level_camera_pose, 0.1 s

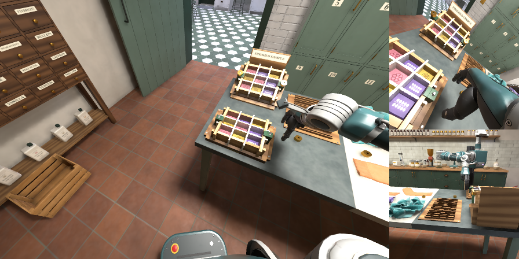R 356 441 358, -3 100 3, 42 -1 91, 78, tips 15 0 124, 23 91 126, 6 94 125, -10 40 66, -21 38 59. Base. Camera 555, 0 78 63, 100 0 0
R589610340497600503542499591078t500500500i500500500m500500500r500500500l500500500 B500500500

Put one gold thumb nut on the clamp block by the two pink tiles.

R604610337497600502540499591057t500513500i500488500m500488500l501499501
